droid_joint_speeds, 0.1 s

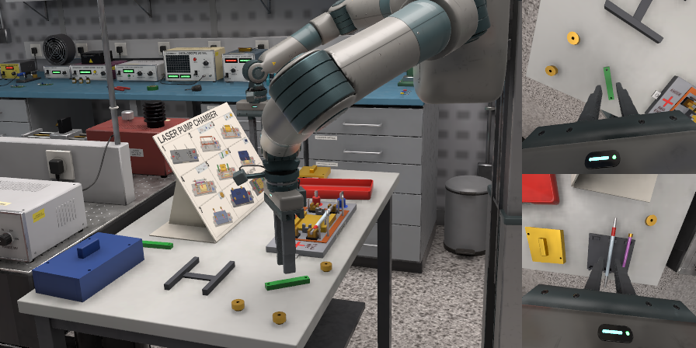R joints 79 61 -106 84 -93 64 -53, 590 -497 74, -1 1 -100, 98 -21 -1, 24. L joints 75 58 -115 127 -121 66 102, 405 298 52, 0 0 -100, 41 -91 0, 34. Torso joints 875. Base. Camera 223 1533 633, 17 -94 -29, -99 -16 -5

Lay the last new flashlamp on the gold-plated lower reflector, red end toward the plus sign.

[0.00, 0.00, 0.00, 0.00, 0.00, 0.00, 0.00, 0.81, 0.00, 0.00, 0.00, 0.00, 0.00, 0.00, 0.00, 0.73, 0.000, 0.000, 0.000, 0.00]
